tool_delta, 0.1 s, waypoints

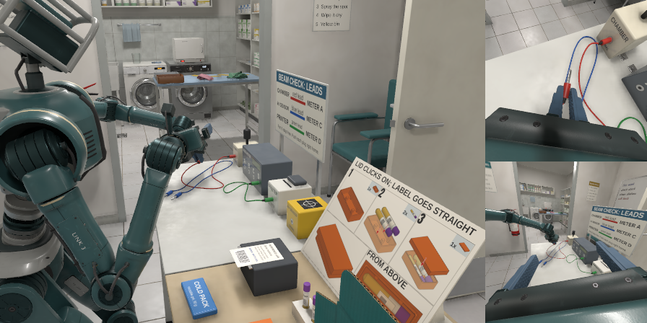R -144 274 974, 9 7 99, 95 -31 -6, 110. L -186 539 1552, 20 82 54, 94 0 -35, 12. Base. Camera 611, 0 33 94, 100 1 0

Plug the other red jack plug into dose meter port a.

L500533500480500526488 B500499500
